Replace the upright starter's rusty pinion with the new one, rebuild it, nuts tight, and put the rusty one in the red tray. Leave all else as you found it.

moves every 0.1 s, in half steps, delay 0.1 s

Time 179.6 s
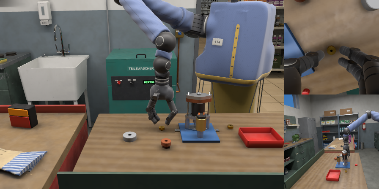C520 R521631520500600500412500548033t500471676i515527678m485527678e479489605

R506536498e488546489
R504530499e477552501
R501518502e481542503
R503504501498500501500
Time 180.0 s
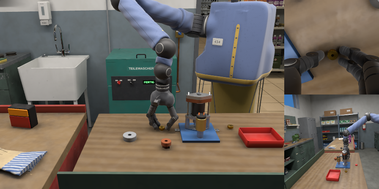C520 R521638520500600501412500548033t500471676i515527678m485527678e477497603

hold
hold
Rt500504500i500496500m500496500
R501498502t500505500i500495500
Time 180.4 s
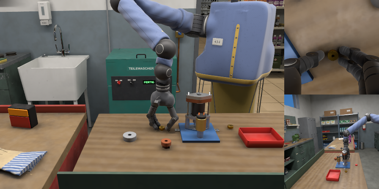C520 R522639520500600500412500548033t500471676i515527678m485527678e476499603

Rm500495500
Rt500505500i500495500m500495500
Rt500505500i500495500m500495500
Rt500505500i500495500m500495500
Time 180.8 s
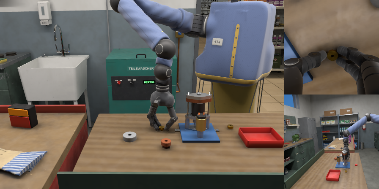C520 R521639520500600500412500548021t500477676i515521678m485521678e476499604

Rt500505500i500495500m500495500
Rt500499500i500495500m500501500
Rt500504499i500498499m500497499
Rt500510496i500493497m500493497
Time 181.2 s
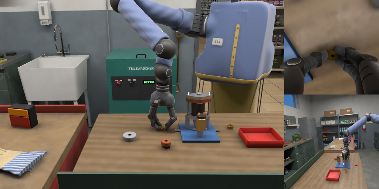C520 R521639520500600500412500548017t500479677i515517679m485519678e476499604

Rt500516494i500490496m500488496
R503496501t500512495i500492497m500491497
R503488501t500512496i500491497m500490497
R503476501
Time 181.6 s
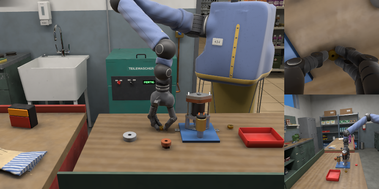C520 R521639520500600500412500548013t500482676i515517678m485518678e476499604

R503460501500492500500t500512495i500490496
R503444501500480500500
R503428501500472500500t500513495m500489496
R506416501500468500500t500514494i500488496m500488496
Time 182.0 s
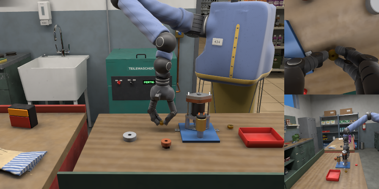C520 R521630520500600500408500540013t500482676i515517678m485518678e476494606

R507410500500466500500t500516493i500487495m500487495e518440517
R512410499501464502500
R516412499501464502500
R521414498502466499500
